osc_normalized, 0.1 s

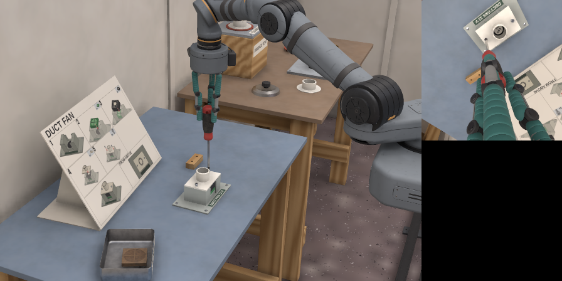R 645 -83 1059, 0 0 -100, -14 99 -1, 31. Base. Camera 2 1384 1792, 35 -82 -45, -91 -40 2

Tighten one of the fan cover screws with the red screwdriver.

[-0.002, -0.004, 0.000, 0.001, -0.002, -0.169, 1.00, 0.000, 0.000, 0.000]
